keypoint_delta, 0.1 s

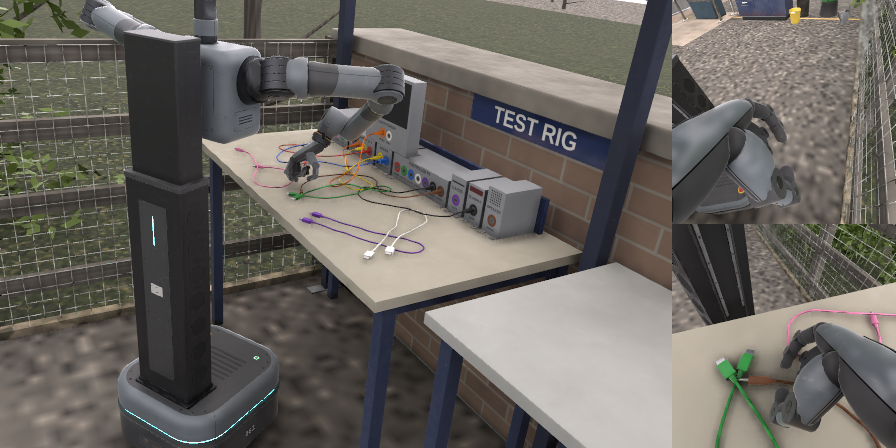R -57 702 1866, 10 88 -47, -95 23 23, 13, tips 17 26 108, 26 67 109, 6 44 75, -13 40 67. L -585 576 2172, -37 88 29, 36 -15 92, 18, tips 17 -22 108, 26 -71 109, 6 -44 74, -13 -41 66. Base. Camera 1568, 3 41 91, 100 -7 0

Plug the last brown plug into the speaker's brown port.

R500500498500500500500500500t500500500i501500500m500500500r500501499 L500500500501499504498501496t500500500i500500500m500500500r500500499 B500500500
